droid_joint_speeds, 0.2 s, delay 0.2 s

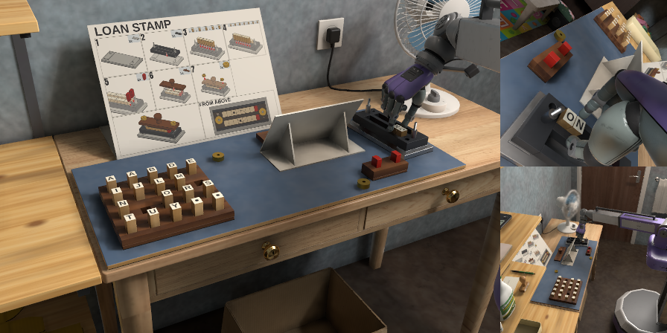R joints 19 81 226 37 -95 -120, 698 -108 65, 9 5 -99, -13 99 4, 10, tips 15 27 122, 15 70 123, 7 34 80, -8 30 74, -18 32 65. Torso joints 635. Base. Camera -160 612 566, 80 -33 -50, -38 -93 1

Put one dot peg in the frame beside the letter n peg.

[-0.15, 0.14, -0.134, 0.10, 0.26, 0.57, 0.89, 0.000, 0.000, 0.000, 0.000, 0.000, 0.000, 0.000, 0.000, 0.000, 0.000, 0.000, 0.000, 0.000, 0.000, 0.008, 0.000, 0.000, 0.000, 0.00]
